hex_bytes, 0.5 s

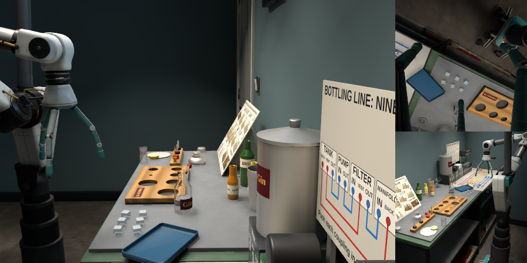R -357 260 939, 0 100 0, 4 0 100, 175, tips 0 -96 200, 83 48 200, -83 48 200. Base. Camera 481, 0 19 98, 100 2 0

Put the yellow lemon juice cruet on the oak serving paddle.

7F88307EB807800800000800800800800800800800800800A48C6C851
